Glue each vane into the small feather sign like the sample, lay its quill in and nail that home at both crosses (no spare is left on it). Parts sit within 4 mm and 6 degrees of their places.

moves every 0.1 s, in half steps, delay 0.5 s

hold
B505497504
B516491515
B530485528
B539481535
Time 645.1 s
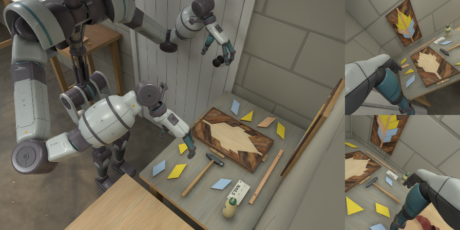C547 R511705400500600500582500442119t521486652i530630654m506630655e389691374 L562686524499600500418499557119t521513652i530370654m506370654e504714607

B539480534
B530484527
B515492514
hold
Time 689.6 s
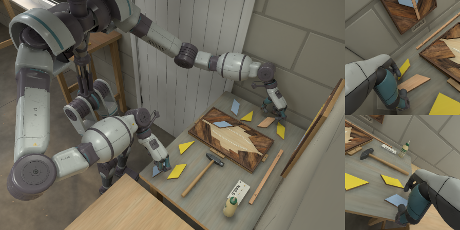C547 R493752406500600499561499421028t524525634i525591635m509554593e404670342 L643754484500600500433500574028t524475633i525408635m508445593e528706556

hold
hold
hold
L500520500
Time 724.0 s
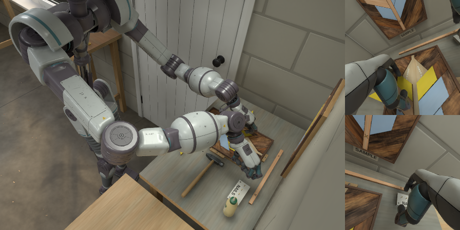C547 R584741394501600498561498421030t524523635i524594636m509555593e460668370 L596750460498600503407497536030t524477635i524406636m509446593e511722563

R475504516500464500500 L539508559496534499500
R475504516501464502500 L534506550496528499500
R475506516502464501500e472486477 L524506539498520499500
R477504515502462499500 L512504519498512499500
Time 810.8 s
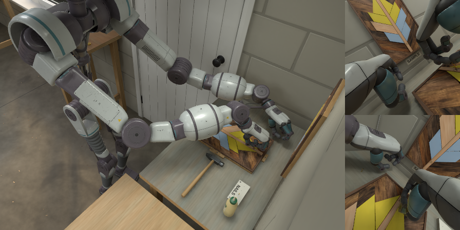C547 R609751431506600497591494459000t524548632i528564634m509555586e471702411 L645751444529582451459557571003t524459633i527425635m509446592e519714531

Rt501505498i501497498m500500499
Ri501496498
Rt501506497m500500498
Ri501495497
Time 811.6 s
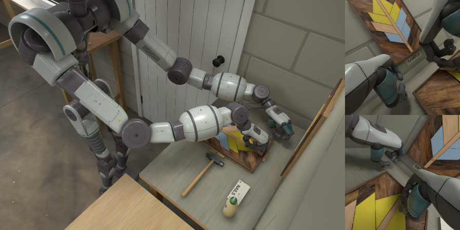C547 R609754431505600497591494458000t524549633i528564635m509555586e470702411 L645751443529582451459557571003t524459633i527425635m509446592e519714531

R500504500i500499500m500500502
hold
Rm500500502
R500500500 L500502500
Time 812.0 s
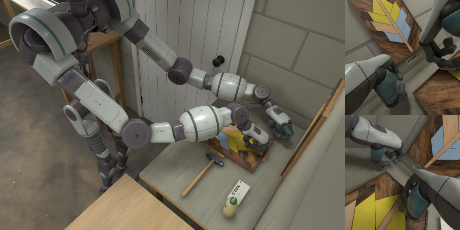C547 R609754430505600497591494458000t524549633i528565635m509555582e470703411 L646751443529582451459557571003t524459633i527425635m509446592e519714531

R500498500
R501496502
R501496502
R501494502
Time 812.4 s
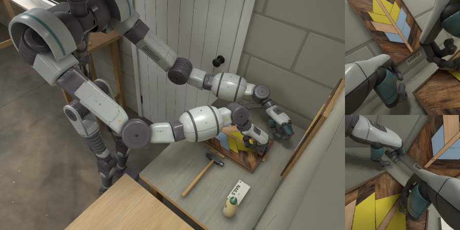C547 R609754430505600497591494458000t524548633i528565635m509555584e470703411 L646751443529582451459557571003t524459633i527425635m509446592e519714531

R501494502
R500492500
R500490500
R500490500
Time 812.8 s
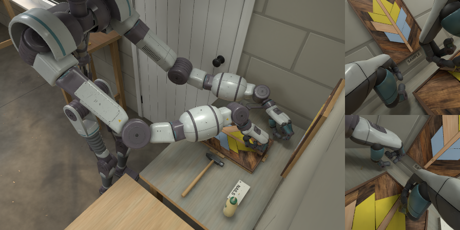C547 R609753431505600497591494458000t524548633i528565635m509555585e470702411 L646751443529582451459557571003t524459633i527425635m509446592e519714531

R500490500
R500492500
R500494500
R498498501
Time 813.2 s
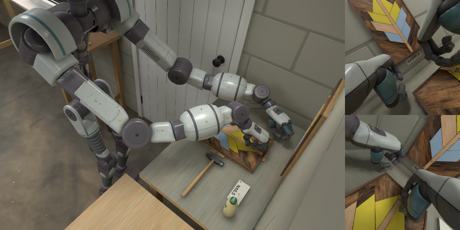C547 R609751431505600497591494458000t524548633i528565635m509555585e471702411 L646751443529582451459557571003t524459633i527425635m509446592e519714531

hold
hold
R500500500
hold
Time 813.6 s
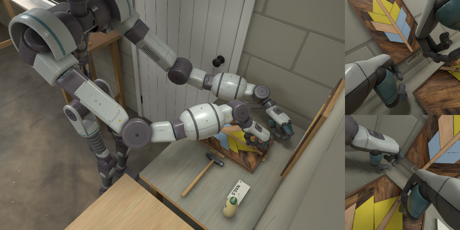C547 R609749431505600497591494458000t524548633i528565635m509555585e471701410 L646751443529582451459557571003t524459633i527425635m509446592e519714531

hold
hold
R501500502
hold
hold
R500500500
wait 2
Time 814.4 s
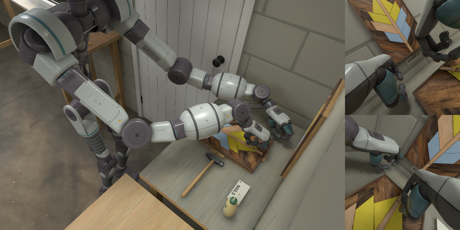C547 R609749431505600497591494458000t524548633i528565635m509555585e471701410 L646752443528582451459557571003t524459633i527425635m509446592e519714531

R503504503492504502500t501499500i500501500m500500502
R507510508484510503500t500496500i499506500m499500505
R511516516480514504500t500495500i499508500m499500507e532480538
R511520517477516507500i499507500e539470541
R510512514479514506500e538466537
R507512508485510505500e529476529
R505502503492506500500e515486514
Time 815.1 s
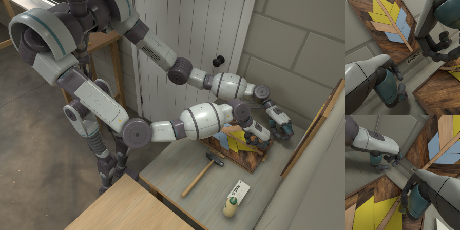C547 R609749431504600493590493457000t524548633i528566635m509555587e473700413 L645752443529582451459557571003t524459633i527425635m509446592e519714531

hold
hold
hold
L512498519
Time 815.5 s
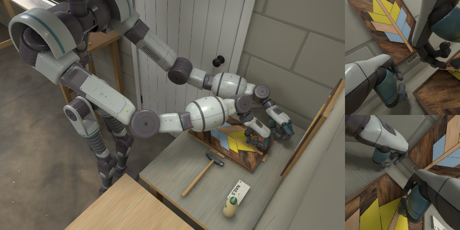C547 R611753434499598479585490449001t524543633i527574635m508555593e480695421 L646752444528582451458557571003t524459633i527425635m509446592e519714531

L525496536
L529494541
L520496534
L513498521
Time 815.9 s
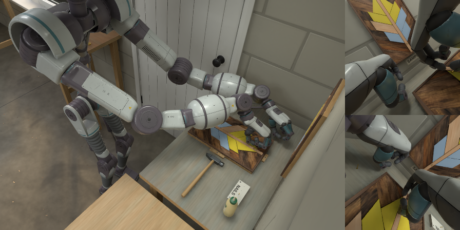C547 R611753434499597476584488447001t524543633i527574635m508555593e480694421 L646752443529582451459557571003t524459633i527425635m509446592e519714531

hold
hold
hold
R500506500497500497500
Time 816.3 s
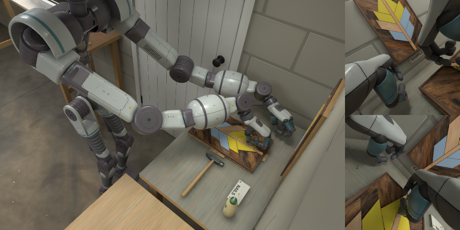C547 R612753434499597476584488448001t524543633i527574635m508555593e480694421 L650751450528582451459557571003t524459633i527425635m509446592e522711533

R501512502496500493500e497500490
R501514502496500493500e498496486
R500510500496500493500e498496488
R500506500
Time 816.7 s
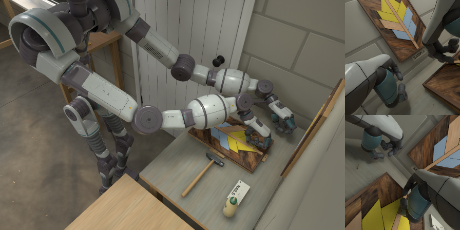C547 R611753434499597476584488448001t524543633i527574635m508555593e480694421 L651750452528582451459557571003t524459633i527425635m509446592e523710534

Rt501500501
hold
Rt501502501i500499500
Rt500504501i500496500
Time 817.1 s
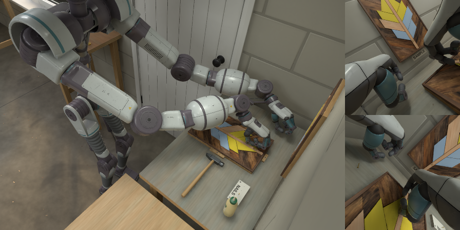C547 R612755434503596474584483448001t524543633i527574635m508555593e480694419 L651750452528582451459557571003t524459633i527425635m509446592e523711534

hold
R501504498t500503500i500496500
Rt500503500i500496500
Ri501496500
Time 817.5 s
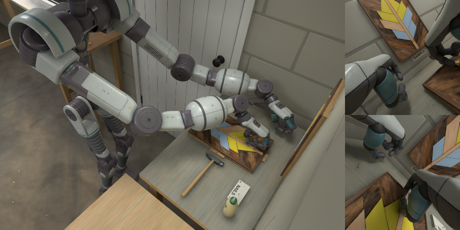C547 R612755434504596473584482448000t524544633i527574635m508555593e480694419 L651750452528582451459557571003t524459633i527425635m509446592e523711534

Rt500503501
Rt501500500i500499499
Rt501501499i500497498m500500496
hold
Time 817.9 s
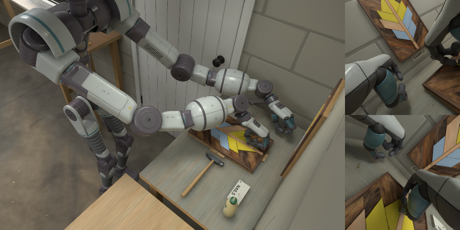C547 R612755434504596473584482448000t524549632i527569636m508555593e480694419 L651750452528582451459557571003t524459633i527425635m509446592e523711534

Rt501502499i501496498m500500496
Rm500500496
Rm500500496
Rm501500496
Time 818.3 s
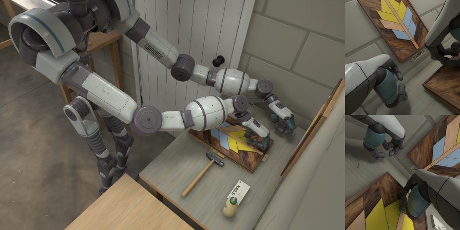C547 R612755434504596473584482448000t524550632i527568636m508555592e480694419 L651750452528582451459557571003t524459633i527425635m509446592e523711534

R500500500m501500496e500494494
R500496500e503488489
R499492498e505484488
R499488498i500498499m500500499e503484489
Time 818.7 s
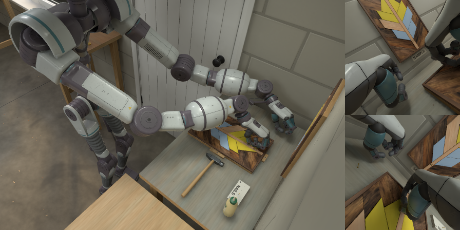C547 R612755434504596473584482448000t524549632i528568636m508555586e480694419 L651750452528582451459557571003t524459633i527425635m509446592e523711534

R502484499e503486491
R501484502e503492495
R499486502e501496496
R500484500m500500499
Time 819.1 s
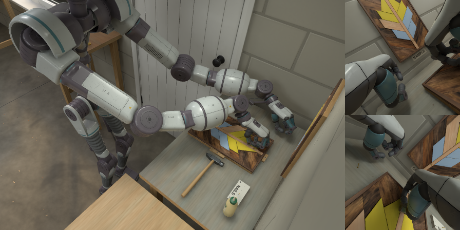C547 R612755434504596473584482448000t524550632i528566635m509555582e481692417 L651751452528582451459557571003t524459633i527425635m509446592e523711534

R500492500
Rt500501500i500499499
Rm500500502
Rm500500503
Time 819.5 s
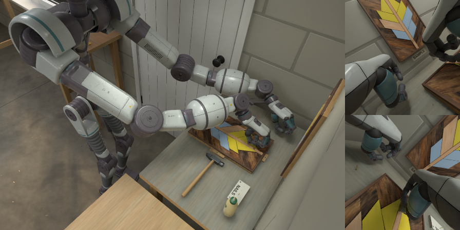C547 R612751434504596473584482448000t524550632i528566635m509555581e481690416 L651750452528582451459557571003t524459633i527425635m509446592e523711534

R500502500i500499500
R499512498501500502500t500499500i500501500m499500504e502496501
R499522498503500503500t500496500i499504500m499499507e504494501
R499516498t500494501i499506500m500500508e502494501
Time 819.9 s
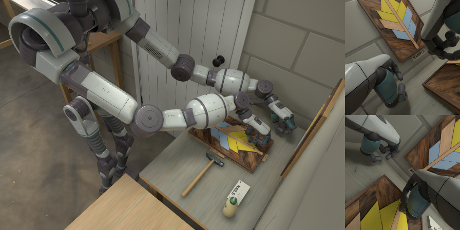C547 R612750434504596473584482448000t524550632i528567635m509555581e481689415 L651750452528582451459557571003t524459633i527425635m509446592e523711534

Rm500500506e500498500
R500504500
R500512500e504494499
R500514500e508488498
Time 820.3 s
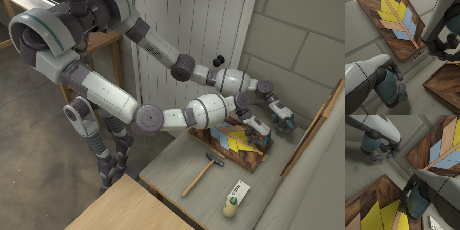C547 R612752433503596474584483448000t524548632i527568635m508554587e482689416 L651750452529582451459557571003t524459633i527425635m509446592e523711534

R502508499e505488496
Re502494499
hold
Rt501498501
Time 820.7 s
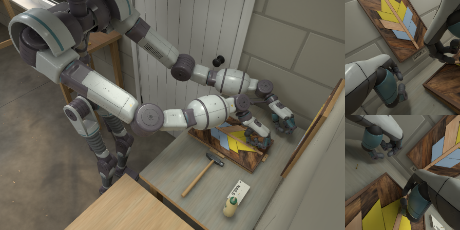C547 R611755434503597474584484448000t524544633i527573635m509554593e482688416 L651750452528582451459557571003t524459633i527425635m509446592e523711534

Rt500501501i500498500
Rt500504501i500495500
Ri501495500
Rt501503501i501495500
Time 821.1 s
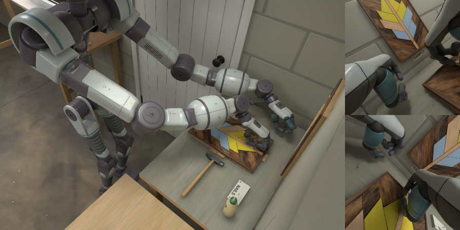C547 R612755433503597474584484448000t524545632i527573635m509554593e483686415 L651750452529582451459557571003t524459633i527425635m509446592e523710534

Rt501503501i501496500
Rt501498501i500499500
Rt501501499i500498498m500500499
R499506498t501503498i501496497m500500496
Rt501505498i501494497
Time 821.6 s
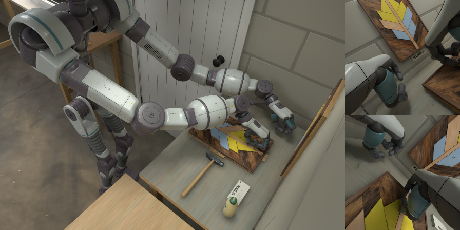C547 R612755434503597474584484448000t524549633i528568636m509554593e483686415 L651750452528582451459557571003t524459633i527425635m509446592e523710534

Rm500500496
Rm500500496
Rm500500496
R500502500m500500496
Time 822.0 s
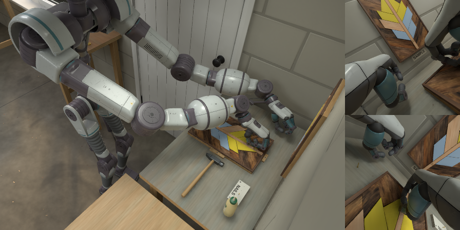C547 R612755434503597474584484448000t524549632i528567635m509554591e483686415 L651750452528582451459557571003t524459633i527425635m509446592e523710534

R500498500
R500494500m500500496
R501488498
R499484498m500500497
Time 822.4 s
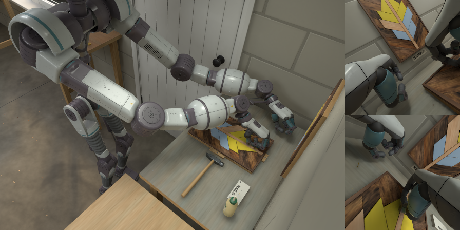C547 R612755434503597474584484448000t524549632i528566635m509554586e483686415 L651750452529582451459557571003t524459633i527425635m509446592e523710534

R500484500m500501498
R500486500
R500486500
R500492500
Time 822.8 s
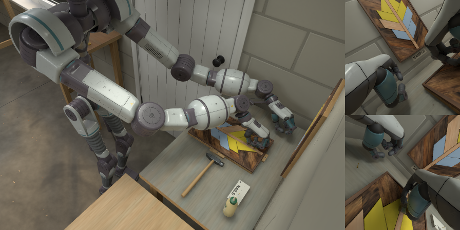C547 R612754433503597474584484448000t524549633i528566635m509554581e483686415 L651750452528582451459557571003t524459633i527425635m509446592e523710534

hold
hold
R498488499506500498500 L494486502497500505500
R493476496513500494500 L490472501495500512500
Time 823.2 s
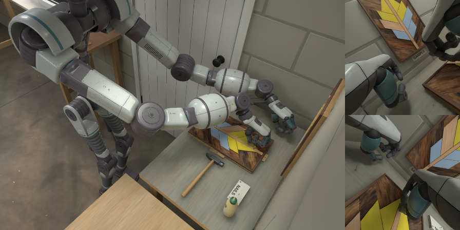C547 R612751433503597474584484448000t524549633i528566635m509555579e483685414 L651750452529582451459557571003t524459633i527425635m509446592e523710534

R491476492522498489500 L482474501492500521500
R489488493530496487500e463516444 L475488501490500530500
R489496491533496486500e456522442 L473498502489498534500
R489494491535496483500e452526445 L475494501487498535500
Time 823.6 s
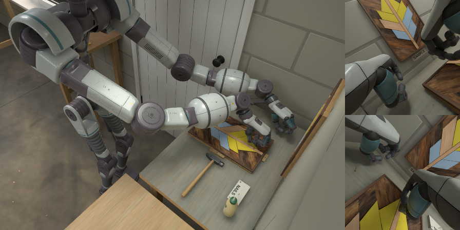C547 R612750434503597476584484448000t524549633i528566635m509555579e482685413 L651749452527582450458557571003t524459633i527425635m509446592e523711534

R489492493535496483500e450528452 L474494504487500535500
R488492493535496485500e450528459 L470494505487500535500
R488496493535498485500e451530462 L468498503487500535500
R487496491535498483500e450530465 L465500502487500535500
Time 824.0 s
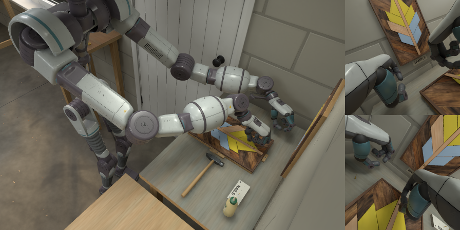C547 R610746433512599495584487447000t524549633i528566635m509555579e475688401 L645746452512583445446552567003t524459633i527425635m509446592e523711536

R489496491535496483500 L463500503487500535500
R489494491535496483500 L463498503487498535500
R489496493535496485500 L467502501487498535500
R488500493535496485500 L471506502487500535500
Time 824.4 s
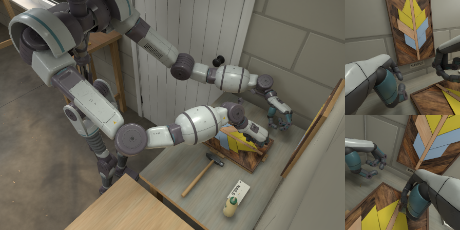C547 R608744432523595520584491446000t524549633i528566635m509555579e465694392 L638744452491577437434543561003t524459633i527425635m509446592e522712538

R489496493535498483500 L478504502487500535500
R489498493535498483500 L478504502487500535500
R488500495535496483500e466514485 L475506501487500535500
R490498495533496484500e472508483 L475504501487500535500
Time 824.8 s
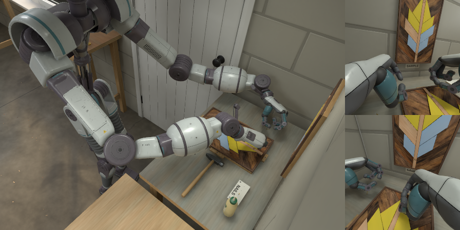C547 R606743432532584544584496447000t524549633i528566635m509555579e455700387 L630744452473566430423530557003t524459633i527425635m509446592e519715539

R492498494528498488500 L473504502487500535500
R493502498521498492500 L471510500489500534500
R497500497511500495500 L471508502489498533500
L473504502488498531500
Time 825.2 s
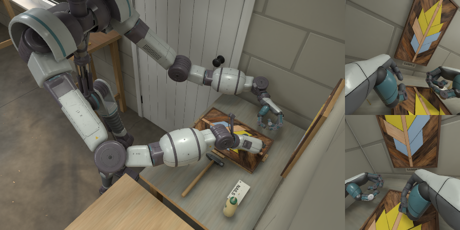C547 R604741431539566564585500448000t524549633i528566635m509555579e448704384 L624744452458550424417514555003t524459633i527425635m509446592e518716539

L475508501489500526500
L482506501494500521500
L492502500497500511500
hold
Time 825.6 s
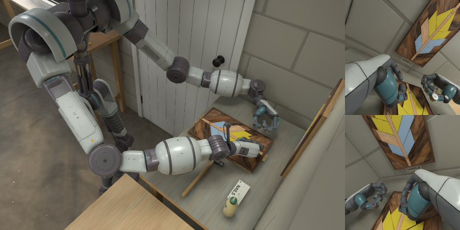C547 R603740431542553573586501449000t524549633i528566635m509555579e444705382 L618744452449531420415498553003t524459633i527425635m509446592e515719538

L500500500
hold
Li499500501
Lt500504505i498494507
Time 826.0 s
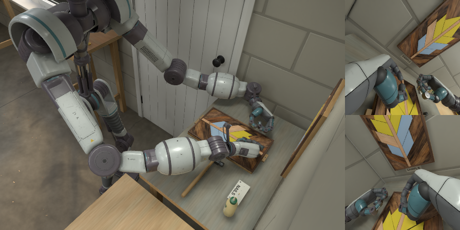C547 R603740431543553573586501449000t524549633i528566635m509555579e444706382 L613744452446519418416488553003t524459633i527425635m509446592e513721538

Lt500517516i496478517
Lt499537520i495459517
Lt499543513i497459509
Lt498534503
Lt498520498i500486498
hold
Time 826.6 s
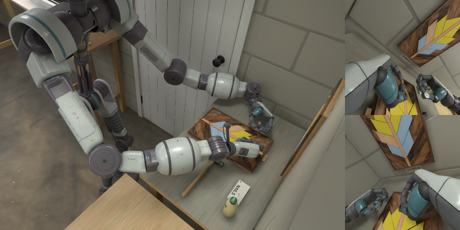C547 R603740431543553573586501449000t524549633i528566635m509555579e444706382 L613744452445519418416488553008t524461636i525421641m509446592e513721538

hold
hold
hold
L496500495t500499500i500501500
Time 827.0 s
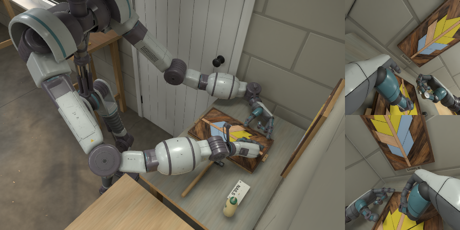C547 R603740431543553573586501449000t524549633i528566635m509555579e444706382 L613744452445519418416488553077t523508653i521375654m509446592e513721538

L495500491t500496501i500505501
L492500488t500493501i500507501
L492500488t500491501i500506500
L493500490t500490501i500505499
L495500489t500490500i500503498
L495500489t500489500
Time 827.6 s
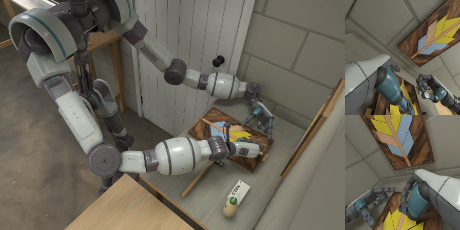C547 R603740431543553573586501449000t524549633i528566635m509555579e444706382 L613744452445519418416488553082t521513652i521375654m509446592e512722538

L493502490t500489500i500504499
L493502490t500489500i500507500
L493500490t500489500i500509500
L493498490t500490500i500510500
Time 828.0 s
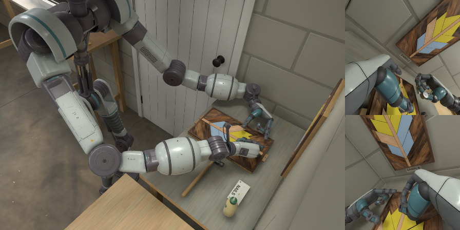C547 R603740431543553573586501449000t524549633i528566635m509555579e444706382 L612744449445519418416488553065t522502653i521387657m509446592e511723537

L493500490t500491500i500511500
L495500489t500491500i500511500
L495500489t500491500i501511500
L495500489t500491500i501511500
